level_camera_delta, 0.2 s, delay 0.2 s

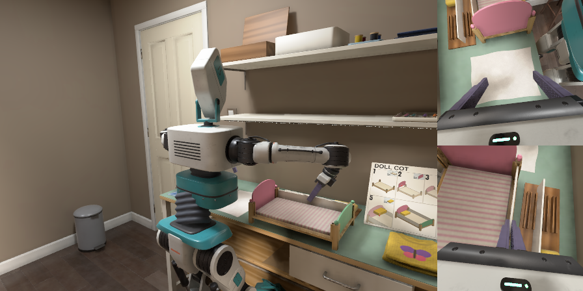R 448 524 1277, -38 87 32, 63 -1 77, 5. L 36 432 1468, 31 91 -29, -67 0 -74, 128. Base. Camera 610, -1 18 98, 100 4 0

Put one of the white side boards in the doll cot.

R500500500500500500520 L500500500 B500500500
